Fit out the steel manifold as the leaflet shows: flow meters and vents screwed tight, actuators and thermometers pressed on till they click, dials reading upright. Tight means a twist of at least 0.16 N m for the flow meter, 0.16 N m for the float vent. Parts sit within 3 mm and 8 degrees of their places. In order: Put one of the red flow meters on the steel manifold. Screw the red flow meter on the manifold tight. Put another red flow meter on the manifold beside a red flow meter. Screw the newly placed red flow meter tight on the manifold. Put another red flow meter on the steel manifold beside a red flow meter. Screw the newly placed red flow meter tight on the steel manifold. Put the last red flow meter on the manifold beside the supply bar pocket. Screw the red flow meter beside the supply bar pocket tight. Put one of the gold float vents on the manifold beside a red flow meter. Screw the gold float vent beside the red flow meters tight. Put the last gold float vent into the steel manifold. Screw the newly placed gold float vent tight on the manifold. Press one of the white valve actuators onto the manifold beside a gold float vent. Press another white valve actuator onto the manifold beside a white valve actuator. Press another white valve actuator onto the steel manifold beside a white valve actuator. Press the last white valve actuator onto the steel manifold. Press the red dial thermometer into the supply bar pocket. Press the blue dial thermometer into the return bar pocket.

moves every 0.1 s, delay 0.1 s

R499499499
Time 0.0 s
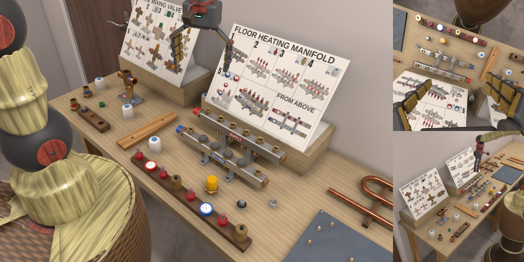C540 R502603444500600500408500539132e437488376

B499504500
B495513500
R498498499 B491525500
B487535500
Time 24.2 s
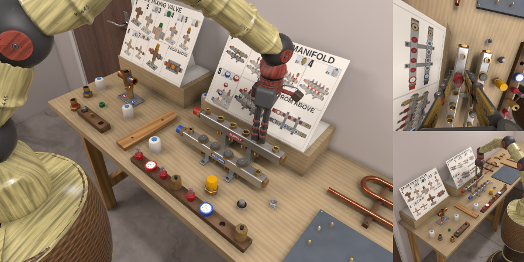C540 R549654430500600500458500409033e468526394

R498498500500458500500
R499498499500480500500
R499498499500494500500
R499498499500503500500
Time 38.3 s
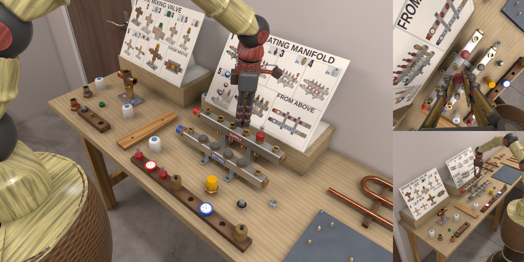C540 R534645438500600500500500400025e457517396

R500500500500485500500
hold
hold
R498499499500500500500
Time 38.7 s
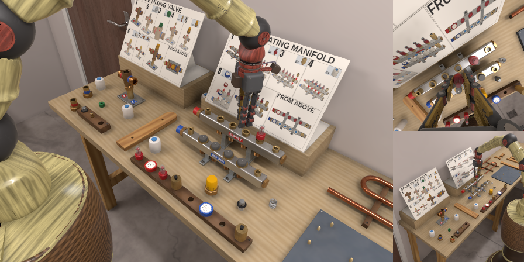C540 R535646438500600500528500404025e458518397

hold
hold
Re504498503
hold
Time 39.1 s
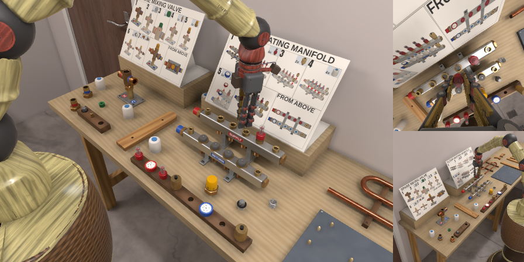C540 R535647438500600500528500404025e458518397

hold
R501498500
R504500501
R507502502
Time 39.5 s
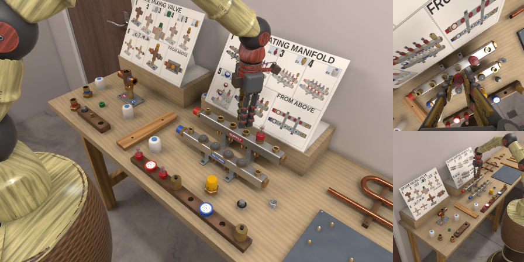C540 R536647438500600500528500404025e458518397

R507505502
R506506502
R503506501
R501506500501500499500
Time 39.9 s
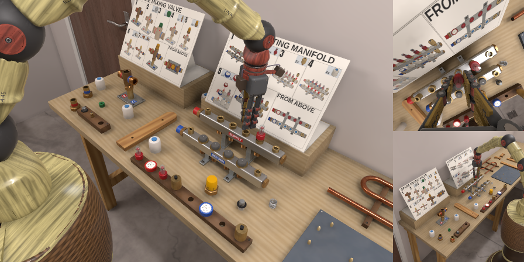C540 R539650439499600500528500404025e461521398

R499505500
R498505499
R498504499
R499504499
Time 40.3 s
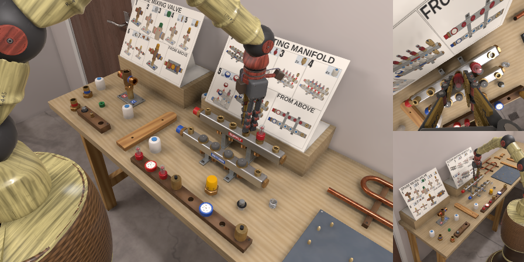C540 R539652440500600500528500404025e462522398

R499504500500504500500
R498503500500525500500
R499501500500548500500
R499501500500561500500
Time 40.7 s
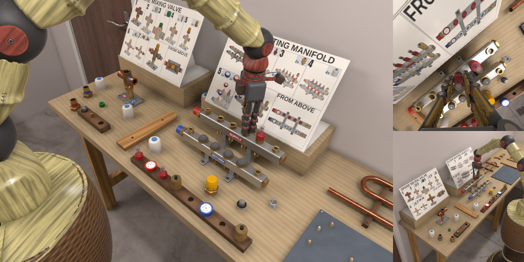C540 R539654440500600500506500400025e463523399

R499501500500564500500
R499501500500565500500
R499501500500565500500
R499501500500565500500
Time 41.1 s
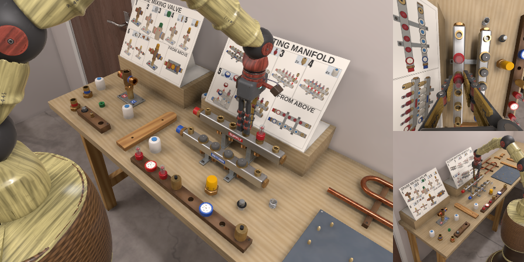C540 R539654440500600500427500432025e463523399

R499501500501565500500
R499501500501565500500
R499501500501564500500
R499501500501564500500
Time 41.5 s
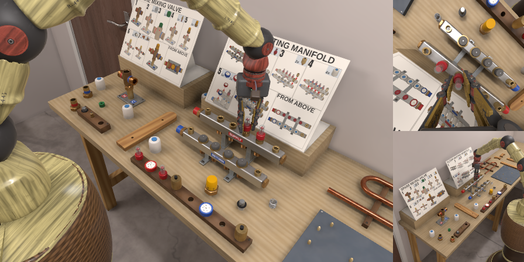C540 R539654440500600500401500515025e463524399

R499501500501565500500
R499501500501565500500
R499501500501565500500
R499500499501565500500
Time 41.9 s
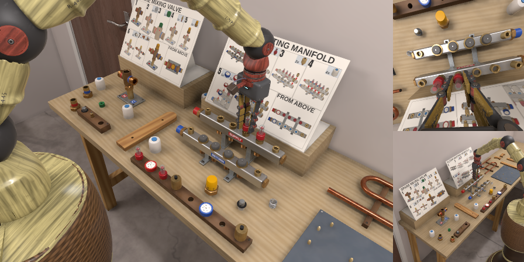C540 R539654440500600500459500591025e463524399

R499500499501565500500
R499500500501565500500
R498499500501565499500
R498499500501565499500
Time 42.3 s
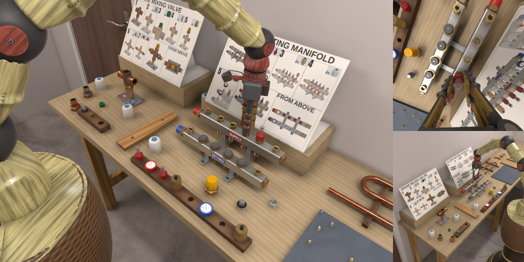C540 R539654439500600500536501593025e463524399

R498499500501565500500
R498498500501565500500
R498498500501565499500
R498498500501565499500
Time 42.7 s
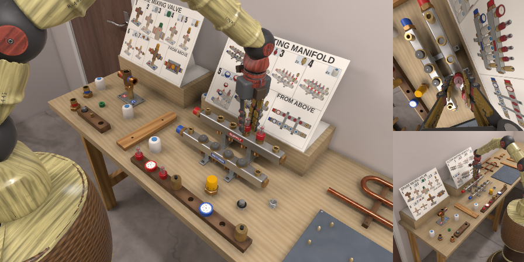C540 R539654439500600500595500530025e463524399

R498497500501564499500
R498497500500564499500
R499497500500560499500
R499497500500540499500
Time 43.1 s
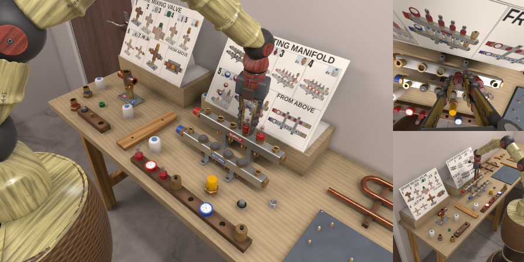C540 R539654439500600500577500436025e463523399

hold
R499497500500503499500
hold
hold
R499497500500500499510
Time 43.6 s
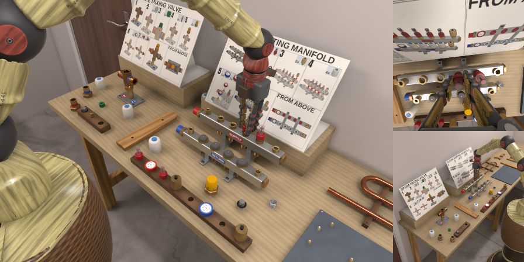C540 R539654439500600500567500426025e463524399

R499497500500500499508
hold
hold
hold
hold
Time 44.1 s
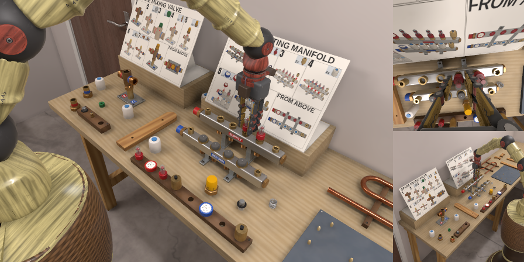C540 R539654440500600500567500426034e463523399

R498498499500486500500
R498498499500463500500
R499498499500445500500
R499498499500438500500
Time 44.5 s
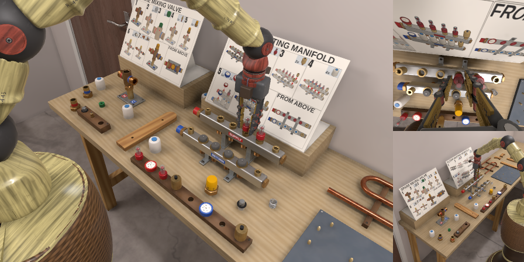C540 R539654440500600500587500451034e462523399

R499497499500436500500
R498497499500436500500
R499497499500437500500
R499498500500437500500
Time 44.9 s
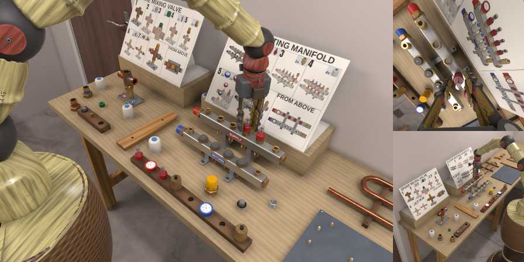C540 R539654440500600500593500536034e462523399

R499498500500436500500
R498498500500436500500
R498498499500437499500
R498498499500437499500
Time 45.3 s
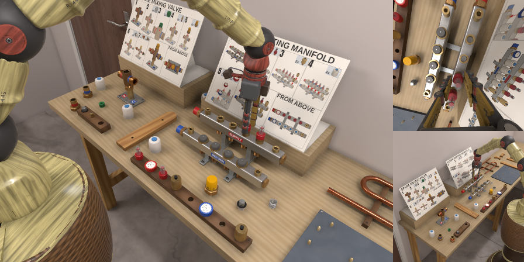C540 R539653440500600500531500595034e463523399

R498498499499437500500
R499498499499436500500
R499499500500436500500
R499499499500437500500
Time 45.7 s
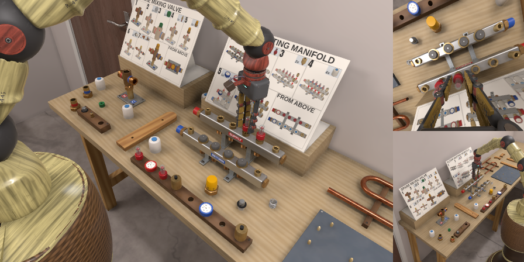C540 R539653440500600500445500584034e463523399

R499498499500437500500
R499497499500437499500
R498498500500437500500
R498498500500437500500
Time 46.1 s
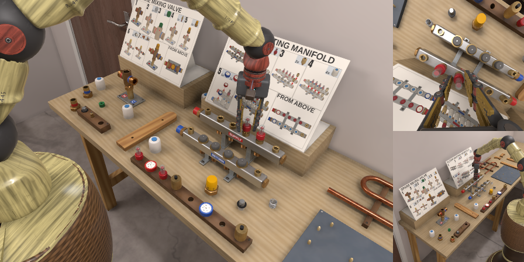C540 R539653440500600500401500511034e463523399

R499498500500436500500
R499498499500436499500
R499498499500437499500
R498498499500437500500
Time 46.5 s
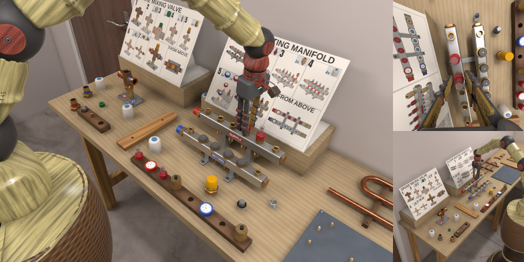C540 R539654440500600500429500430034e463524399

R498498499500437500500
R499498499500436500500
R499498500500448500466
R499498500500470500500
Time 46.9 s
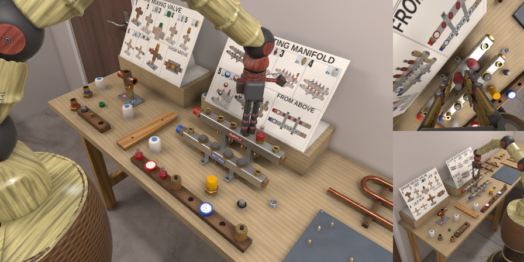C540 R539654440500600500509500400034e462524399

R498498500500488500500
hold
R498497499500513499500
R498498499500537499500
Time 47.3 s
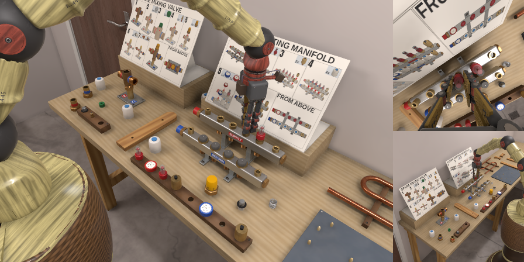C540 R539654440500600500525500403026e463524399

R498498499500556500500
R498498499501563500500
R498498499501564500500
R498498500501564500500
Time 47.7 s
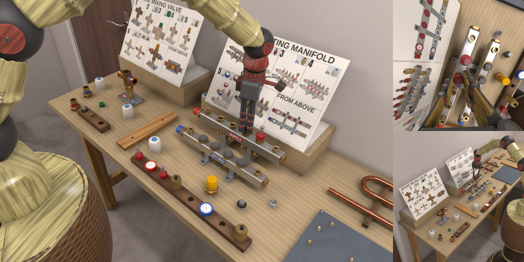C540 R539654440500600500452500412025e462523399

R498498500501564500500
R498497500501564500500
R498497500501563500500
R498497500501563500500
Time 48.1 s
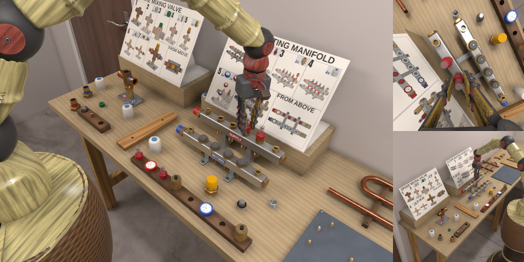C540 R539654439500600499400500493025e462524399

R499497500501564500500
R499497500501564500500
R499497500501564499500
R499497500501564499500
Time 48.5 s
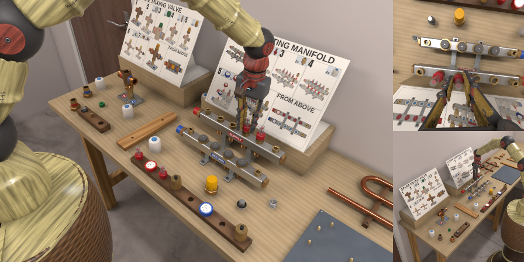C540 R539654439500600500424500565025e462524399

R499497500501564500500
R499497500500563500500
R499497500500563500500
R499497500501564499500
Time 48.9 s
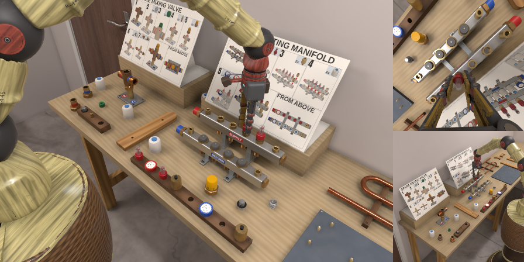C540 R539654439500600500503500600025e463524399

R499497500500564499500
R499497500500564500500
R499497500501564500500
R499497499500564499500
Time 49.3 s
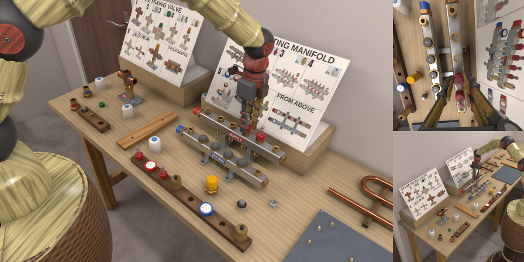C540 R539654440500600500586500551025e462524399

R499497499500564500500
R499497499500564500500
R499497499500563499500
R499497499500563499500
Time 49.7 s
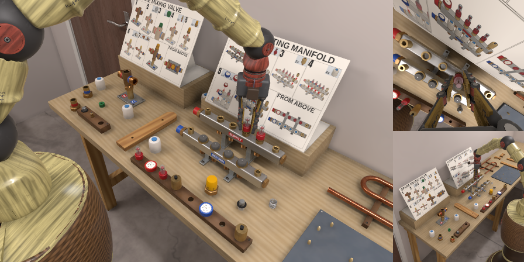C540 R539654440500600500597500476025e463524399

R499497499500552500510
R499497499500531500508
R498497499500512499500
Re506498504
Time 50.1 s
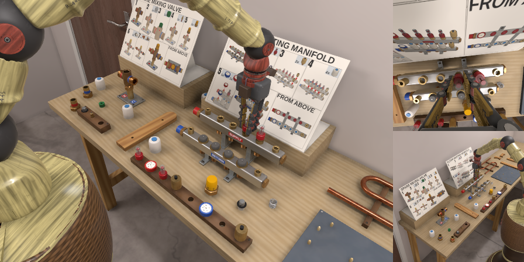C540 R539654440500600500566500425025e463524399

hold
hold
R499499500
R499498500500500500500
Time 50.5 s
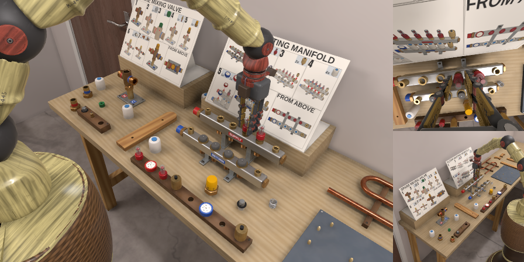C540 R539654440500600500566500424033e463523399

hold
hold
R498498499500475500500
R498498499500451500500
R499498499500437500500
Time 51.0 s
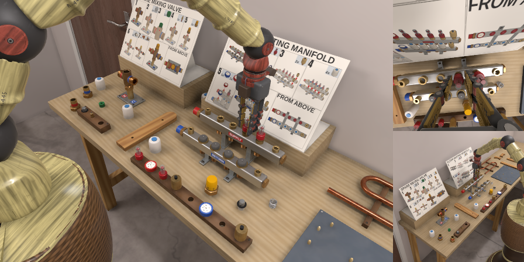C540 R539654440500600500580500440033e463523399

R499498500500437500500
R499498499500436500500
R498498499500436500500
R498498499500436500500
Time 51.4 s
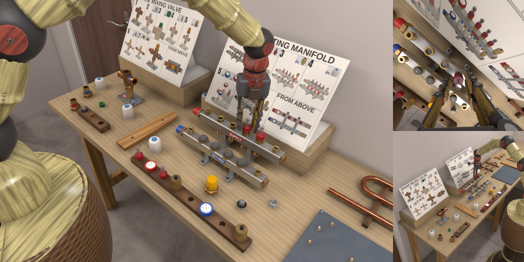C540 R539654440500600500599500513033e463523399

R498498500500437500500
R499498500500437500500
R499498499500436500500
R499498499500436500500
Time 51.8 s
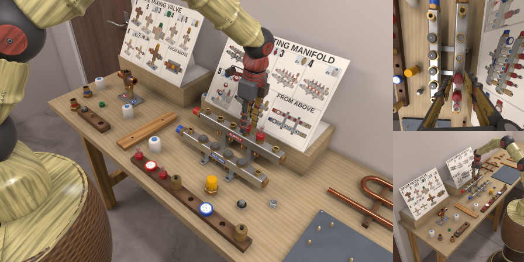C540 R539654440500600500552500585033e463523399

R498498499500436500500
R498498499500437499500
R498498499500437499500
R499498499500436500500
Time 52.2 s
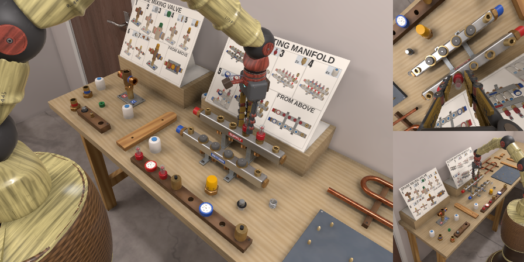C540 R539654440500600500467500594033e463523399

R499498500500436500500
R499499500500436500500
R498498499500437499500
R498498499499437499500
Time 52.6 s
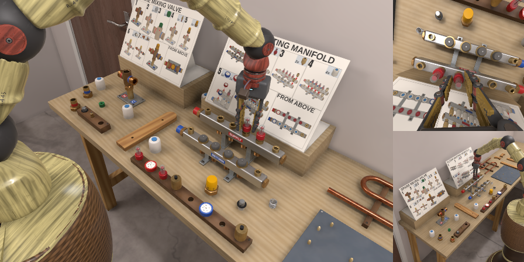C540 R539654440500600500406500533033e463524399

R498498499500436499500
R499498500500436500500
R499498499500437500500
R499498499499437500500
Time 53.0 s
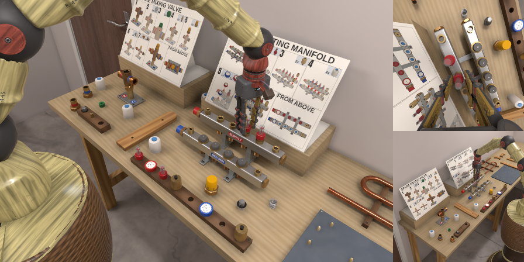C540 R539654440500600500415500448033e463523399

R498498499500436500500
R498498500500436500500
R499498499500440499467
R499498499500459499500
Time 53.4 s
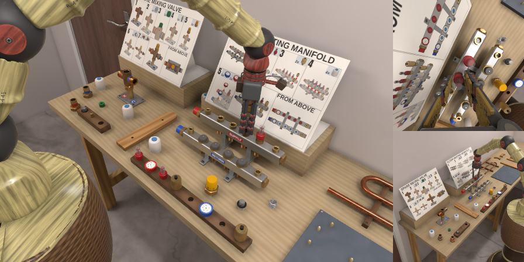C540 R539654440500600500487500401033e463524399

R498498499500480500500
R498498500500494500500
R499498500500502500500
R499498500500524500500
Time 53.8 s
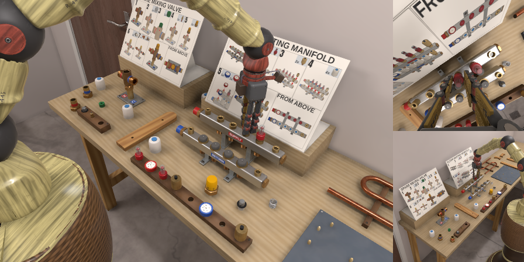C540 R539654440500600500525500403028e463524399

R499498499501548500500
R499498499501561500500
R499498499500564500500
R499498499500564500500
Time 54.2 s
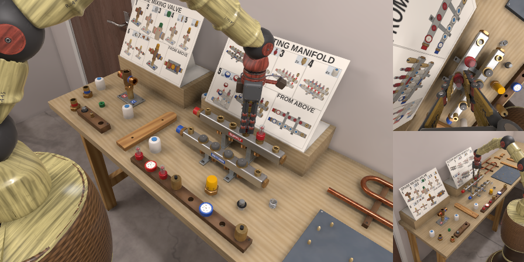C540 R539654440500600500472500404025e463524399

R499498499500564500500
R499498499500563500500
R499498499500563500500
R498498500500564500500
